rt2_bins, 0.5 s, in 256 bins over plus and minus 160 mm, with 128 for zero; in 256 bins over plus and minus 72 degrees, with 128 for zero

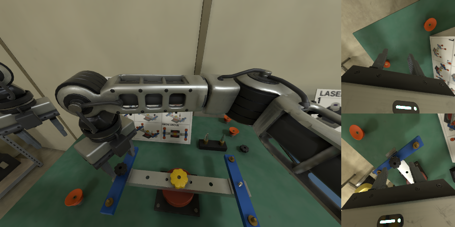R 280 159 158, 0 0 -100, 91 -42 0, 58. L 328 411 171, 0 0 -100, 82 -57 0, 54. Base. Head 5 38. Camera 126 9 455, 79 7 -61, 9 -100 0

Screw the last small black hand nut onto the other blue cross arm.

0 161 45 147 128 128 104 121 128 128 128 128 128 128 129 128 128 128 128 128
